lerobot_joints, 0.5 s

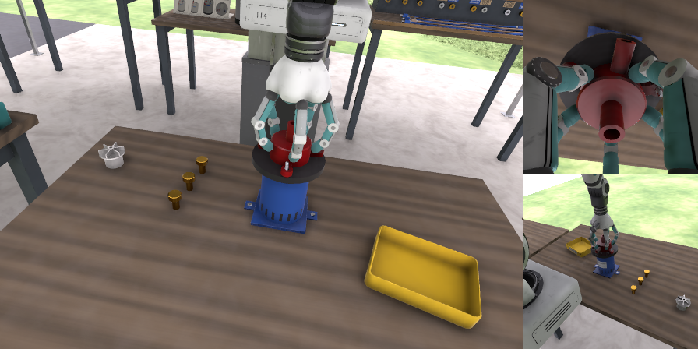R joints -10 31 112 0 37 -40, 542 85 175, 0 0 -100, 65 76 0, 70, tips 0 -42 147, 41 -13 147, 26 35 146, -25 35 147, -40 -13 146. Torso joints 776. Base. Camera 1047 107 475, -79 -11 -60, -19 98 7
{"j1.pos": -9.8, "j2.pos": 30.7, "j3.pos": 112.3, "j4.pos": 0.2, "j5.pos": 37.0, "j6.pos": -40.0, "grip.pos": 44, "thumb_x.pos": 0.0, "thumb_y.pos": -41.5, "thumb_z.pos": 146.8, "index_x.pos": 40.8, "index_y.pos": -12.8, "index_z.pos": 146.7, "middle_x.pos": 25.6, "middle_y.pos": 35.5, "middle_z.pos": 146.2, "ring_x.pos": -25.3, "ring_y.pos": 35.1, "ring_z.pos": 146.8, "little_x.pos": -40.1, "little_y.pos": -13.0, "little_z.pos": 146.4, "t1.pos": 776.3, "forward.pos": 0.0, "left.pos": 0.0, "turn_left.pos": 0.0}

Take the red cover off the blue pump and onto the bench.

{"j1.pos": -9.8, "j2.pos": 29.4, "j3.pos": 112.3, "j4.pos": 0.2, "j5.pos": 38.2, "j6.pos": -40.0, "grip.pos": 33, "thumb_x.pos": 0.0, "thumb_y.pos": -18.1, "thumb_z.pos": 137.6, "index_x.pos": 10.3, "index_y.pos": -3.3, "index_z.pos": 133.7, "middle_x.pos": 7.3, "middle_y.pos": 9.0, "middle_z.pos": 134.0, "ring_x.pos": -6.8, "ring_y.pos": 9.6, "ring_z.pos": 133.8, "little_x.pos": -11.6, "little_y.pos": -4.0, "little_z.pos": 134.4, "t1.pos": 776.4, "forward.pos": 0.0, "left.pos": -0.1, "turn_left.pos": 0.0}
